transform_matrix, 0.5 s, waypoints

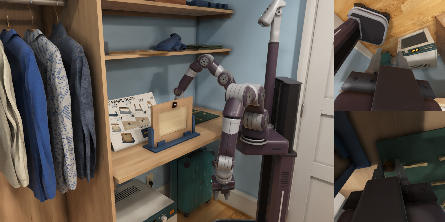R 424 -335 934, 0 -1 -100, 69 -72 1, 30. L 249 382 817, -3 -33 -94, 99 8 -6, 40. Base. Camera 466 1409 1514, 2 -96 -28, -100 -2 -1
right matrix: 0.720 0.694 0.003 0.424 0.694 -0.720 -0.011 -0.335 -0.006 0.010 -1.000 0.934; gripper: 0.030
left matrix: -0.097 0.995 -0.026 0.249 0.941 0.083 -0.329 0.382 -0.325 -0.056 -0.944 0.817; gripper: 0.040
base: 0.000 0.000 0.000

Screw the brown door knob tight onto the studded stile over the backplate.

right matrix: 0.693 0.654 0.304 0.449 0.709 -0.695 -0.120 -0.328 0.133 0.298 -0.945 1.005; gripper: 0.000
left matrix: -0.097 0.995 -0.025 0.249 0.940 0.083 -0.330 0.383 -0.326 -0.056 -0.944 0.816
base: 0.000 0.000 -0.001
